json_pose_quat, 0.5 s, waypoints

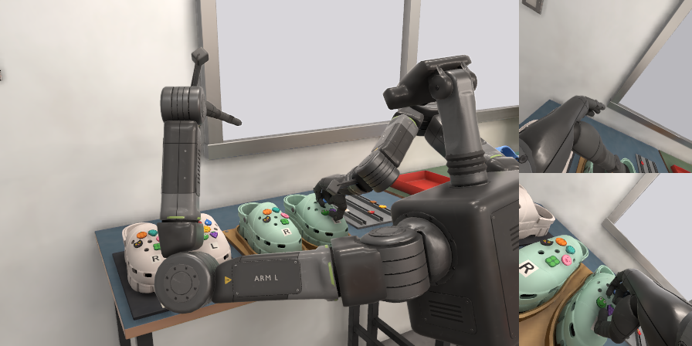R 458 -17 100, 34 -12 -93, 93 -10 36, 14, tips 17 27 107, 17 67 107, 6 43 74, -9 40 66, -21 39 59. L 565 232 358, 21 -90 -38, -98 -21 -3, 96, tips 15 12 123, 21 -106 124, 4 -106 125, -13 -107 122, -28 -104 102. Base. Camera -279 761 509, 76 -58 -27, -61 -79 -3
{"right": {"position": [0.458, -0.017, 0.100], "rotation": [0.161, 0.736, 0.651, 0.092], "gripper": 0.014, "thumb": [0.017, 0.027, 0.107], "index": [0.017, 0.067, 0.107], "middle": [0.006, 0.043, 0.074], "ring": [-0.009, 0.040, 0.066], "little": [-0.021, 0.039, 0.059]}, "left": {"position": [0.565, 0.232, 0.358], "rotation": [0.339, 0.642, -0.528, 0.441], "gripper": 0.096, "thumb": [0.015, 0.012, 0.123], "index": [0.021, -0.106, 0.124], "middle": [0.004, -0.106, 0.125], "ring": [-0.013, -0.107, 0.122], "little": [-0.028, -0.104, 0.102]}, "base": [0.000, 0.000, 0.000]}

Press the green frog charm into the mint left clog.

{"right": {"position": [0.453, -0.014, 0.110], "index": [0.017, 0.067, 0.108], "middle": [0.006, 0.044, 0.074], "ring": [-0.010, 0.040, 0.066]}, "left": {"position": [0.565, 0.233, 0.358], "rotation": [0.339, 0.642, -0.528, 0.440]}}
